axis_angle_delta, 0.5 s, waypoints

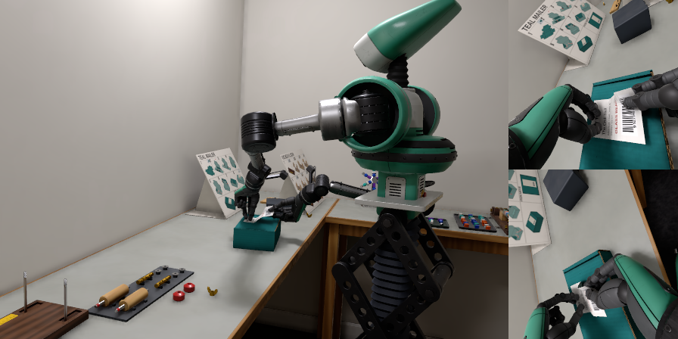R 449 -105 907, 87 41 -27, 9 -67 -74, 0, tips 15 40 124, 24 50 125, 6 52 125, -10 43 56, -22 42 51. L 514 -52 886, 2 -1 -100, -79 62 -3, 9, tips 14 -35 124, 23 -58 125, 6 -59 125, -10 -40 66, -22 -39 59. Base. Camera -356 1412 1292, 50 -85 -14, -86 -51 5

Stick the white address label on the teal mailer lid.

right position: 0.1 -0.1 -0.1; rotation: 0.76 0.64 -0.14 0.1; gripper: 0.7; thumb: 0.0 -0.7 0.0; index: 0.0 0.8 0.1; middle: 0.0 0.7 0.0; ring: 0.0 0.0 0.1; little: 0.1 -0.1 0.1
left position: 0.0 0.2 -1.0; rotation: 0.79 0.60 0.12 0.3; gripper: 0.0; thumb: 0.1 -0.9 -0.2; index: 0.0 0.4 -0.1; middle: 0.0 0.4 -0.1; ring: 0.0 0.0 -0.3; little: 0.1 0.0 -0.3
base: 0.0 0.0 0.0
